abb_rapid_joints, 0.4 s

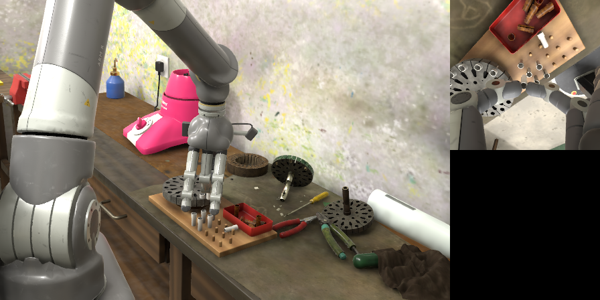R joints -63 24 -27 107 -2 60 136, 448 334 102, 0 0 -100, -54 -84 0, 5, tips 0 -17 158, 30 112 167, 0 11 160, -30 114 166. Torso joints 631. Camera -4 -672 611, 41 84 -35, 91 -42 5
MoveAbsJ [-62.7,24.3,-26.8,107.2,-2.4,60.4,135.8], vmax, fine, tool0;
g_MoveTo 4.8;
Set_thumb [0.0,-16.8,157.8];
Set_index [30.3,112.3,167.1];
Set_middle [0.0,11.3,159.8];
Set_ring [-30.3,113.8,166.0];
Set_torso [630.6];

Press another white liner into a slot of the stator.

MoveAbsJ [-68.0,25.6,-23.6,104.6,-3.9,61.1,137.3], vmax, fine, tool0;
g_MoveTo 0.3;
Set_thumb [0.0,-11.8,154.7];
Set_index [30.3,106.9,170.5];
Set_middle [0.0,4.1,156.0];
Set_ring [-30.3,105.7,171.9];
